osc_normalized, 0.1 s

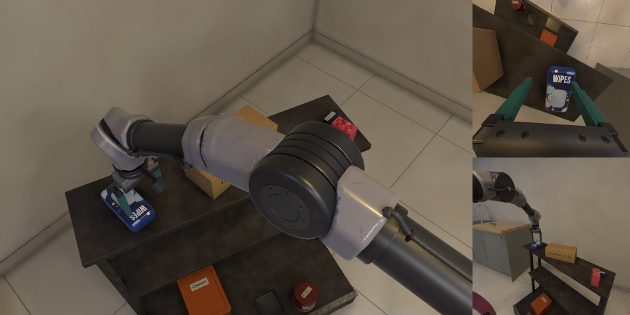R 706 542 75, 5 5 -100, -71 71 0, 80. Camera 227 314 871, 59 1 -80, -2 -100 -3

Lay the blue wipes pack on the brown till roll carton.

[0.005, 0.024, 0.002, 0.013, -0.016, 0.000, -1.00]
